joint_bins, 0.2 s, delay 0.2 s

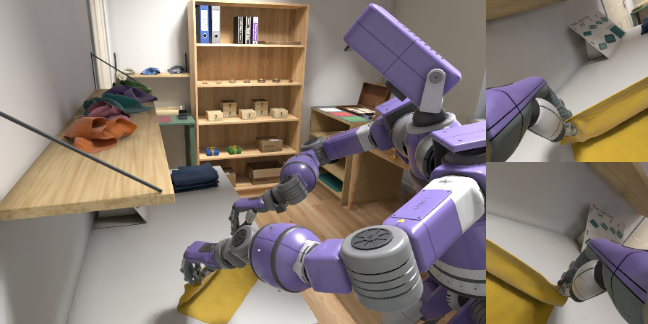R joints 81 36 -86 113 6 -84 98, 539 -79 903, 32 5 -94, 92 -25 30, 0, tips 16 43 124, 22 52 126, 4 46 124, -13 47 122. L joints 98 50 -100 95 29 -25 67, 606 139 904, 25 -21 -95, -89 33 -31, 0, tips 17 -39 125, 21 -52 126, 5 -43 123, -13 -47 121. Torso joints 457. Base. Camera 426 844 1460, 10 -94 -33, -99 -11 2

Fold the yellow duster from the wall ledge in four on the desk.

118 125 119 132 101 117 135 0 128 128 128 128 128 128 128 128 128 128 128 128 91 137 158 139 81 130 149 0 128 128 128 128 128 128 128 128 128 128 128 128 128 128 128 128
